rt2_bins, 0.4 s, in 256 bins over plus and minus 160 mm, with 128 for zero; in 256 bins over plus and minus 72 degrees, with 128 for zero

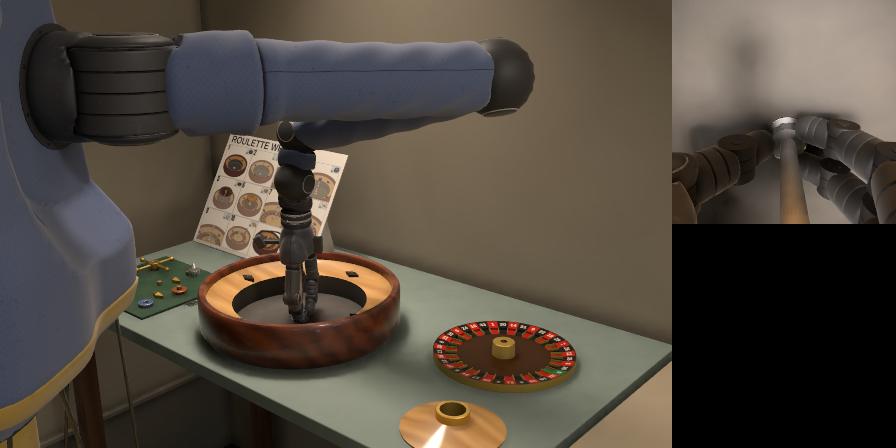R 591 -305 34, 2 0 -100, 100 1 2, 12, tips 0 -18 176, 15 17 177, -15 16 177. Base. Camera -903 -731 716, 93 22 -31, 22 -98 -3

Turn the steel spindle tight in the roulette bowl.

0 128 128 128 128 128 120 238 128 106 140 128 146 136 128 144 135 128 128 128
